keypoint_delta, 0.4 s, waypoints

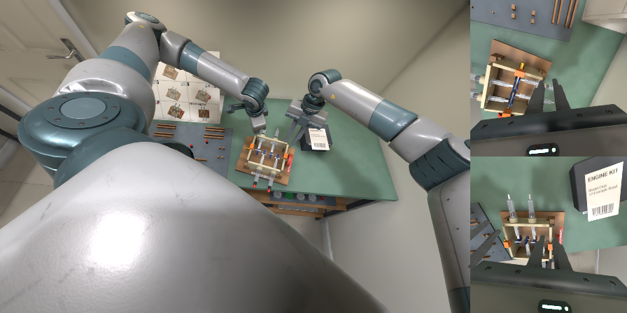R 227 620 389, -13 98 -15, 89 5 -46, 21. L 88 632 459, 13 97 22, -24 -18 95, 21. Base. Head 42 63. Camera 763, 0 89 45, 100 0 0

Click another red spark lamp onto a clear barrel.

R500500500 L477510528499491520539484543 B500500500
